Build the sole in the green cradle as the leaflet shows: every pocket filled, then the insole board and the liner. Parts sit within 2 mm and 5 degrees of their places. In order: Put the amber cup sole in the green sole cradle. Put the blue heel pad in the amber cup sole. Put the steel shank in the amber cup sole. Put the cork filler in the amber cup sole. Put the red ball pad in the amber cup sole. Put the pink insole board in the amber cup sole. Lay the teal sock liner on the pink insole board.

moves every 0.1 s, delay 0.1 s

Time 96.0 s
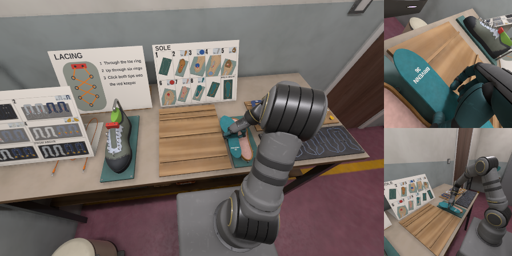C553 R548649351499600500401500488027t514513591i513567592m505538553e543554304

R529509504
R514508503
hold
R502501501
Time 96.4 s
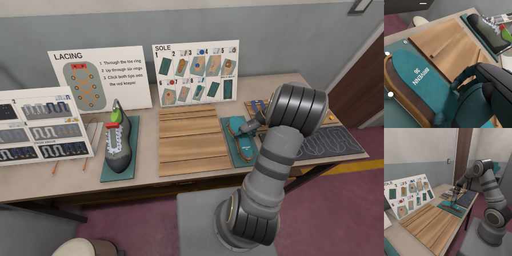C553 R556652352500600500401500488027t513513591i514566592m505538553e547557307

hold
hold
R500500500499501500500
R500501500497501500500
R501503500495501499500
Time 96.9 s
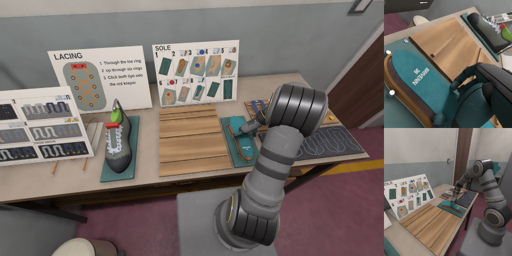C553 R556652352500600499401500489027t513513591i514566592m505538553e547557307

R501505500495500499500
R501506500
R500506501499500500500
R500507501
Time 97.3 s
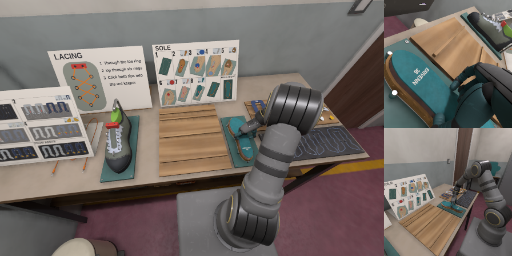C553 R556654352501600495401500489027t513513591i514566592m505538553e547559309

hold
R500503500
hold
hold
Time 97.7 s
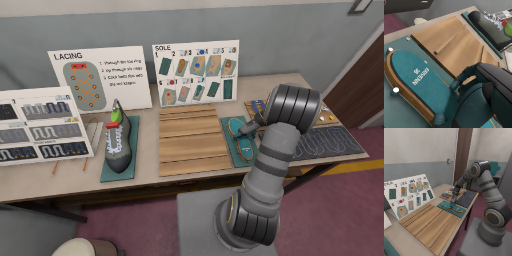C553 R556655352501600495401500489027t513513591i514566592m505538553e547560310

hold
Rt500504499i500495499
Rt500501500i500499500
Rt500499500i500501500
Rt498498500i500502500
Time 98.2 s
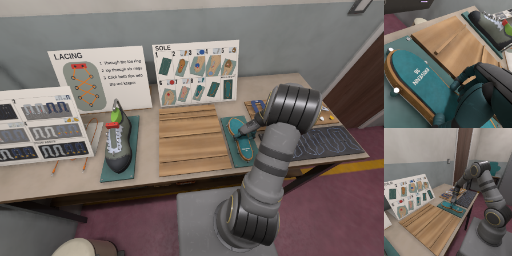C553 R556655352501600495401500489027t513512591i513566592m505538553e547560310

Rt500497500i500503500
Rm500499504
Rm500500505
Rt500499500m500500505
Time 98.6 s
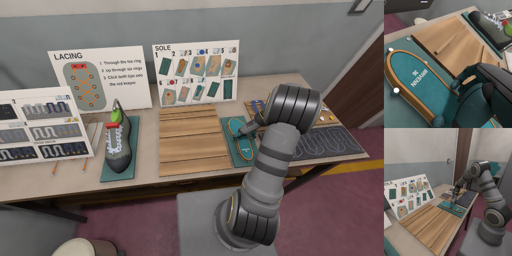C553 R556655352501600495401500489031t513509591i513569592m505537556e547560310

R500497500m500500505
R500489500501500500500m500499504
R501480500504500501500m500499503
R502473498510500501500
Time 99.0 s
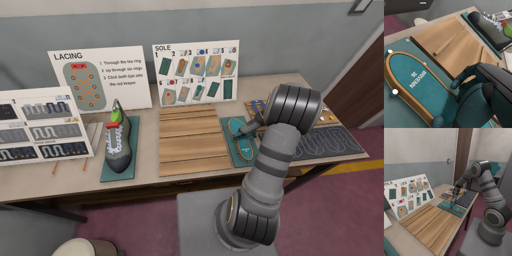C553 R556652352500600496401500489031t513509591i513569592m505536561e547558308

R503468496516500502500m500500501
R504465495520500502500
R505463494522500503500
R506463494522499503500
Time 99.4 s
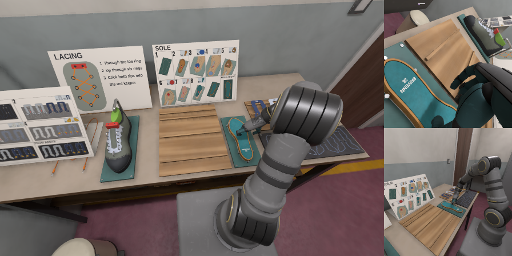C553 R557641351498598517401500489031t513509591i513569592m505536562e545551296

R507464493522499503500
R507466493521499503500
R507470494519500502500
R506476496515500502500
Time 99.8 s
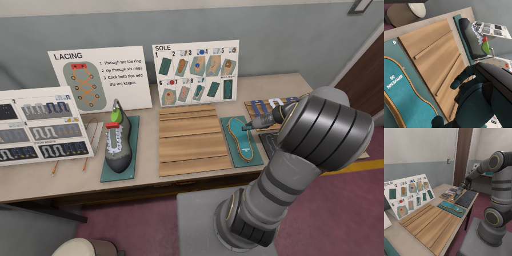C553 R559629349495591541401500488031t513509591i513569592m505536562e543547285

R504484497510500501500
R502491499506500501500
hold
hold
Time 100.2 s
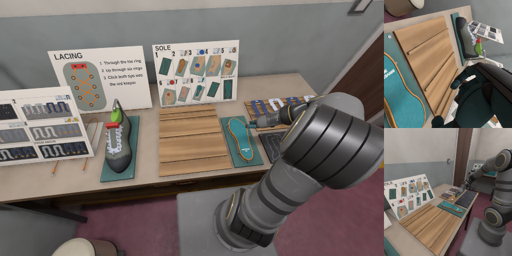C553 R560624349494586550401500488031t513509591i513569592m505536562e542546281

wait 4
R500501501
hold
hold
hold
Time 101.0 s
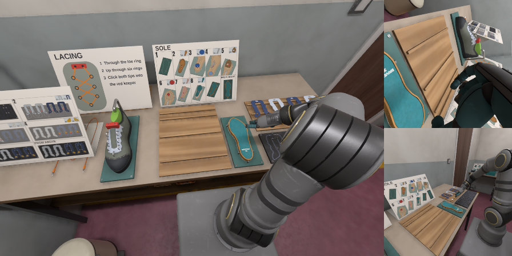C553 R560625349494586550401500488031t513509591i513569592m505536562e542546281

hold
hold
hold
hold
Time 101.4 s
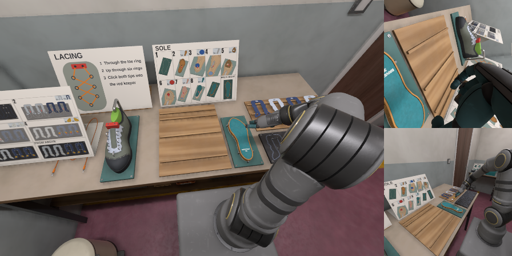C553 R560625349494586550401500488031t513509591i513569592m505536562e542546281

hold
hold
hold
hold
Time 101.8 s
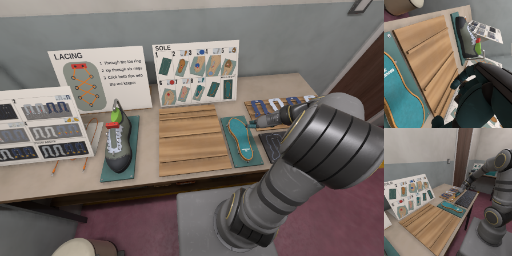C553 R560625349494586550401500488031t513509591i513569592m505536562e542546281

done
